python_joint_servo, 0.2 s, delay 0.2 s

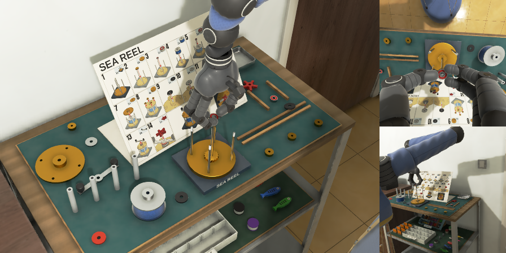R joints 111 28 -99 121 -81 15 102, 619 -47 187, 1 0 -100, 16 99 1, 11, tips 0 -20 157, 15 12 161, -15 15 160. Torso joints 674. Base. Camera 54 594 1039, 49 -49 -72, -70 -72 1
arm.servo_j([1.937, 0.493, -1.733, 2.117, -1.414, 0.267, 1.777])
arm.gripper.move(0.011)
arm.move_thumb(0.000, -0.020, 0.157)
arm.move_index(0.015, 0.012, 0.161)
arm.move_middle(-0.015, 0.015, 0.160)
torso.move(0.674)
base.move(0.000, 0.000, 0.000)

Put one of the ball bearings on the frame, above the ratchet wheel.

arm.servo_j([1.982, 0.471, -1.880, 2.126, -1.279, 0.238, 1.789])
arm.gripper.move(0.000)
arm.move_thumb(0.000, 0.000, 0.146)
arm.move_index(0.015, -0.006, 0.150)
arm.move_middle(-0.015, -0.003, 0.150)
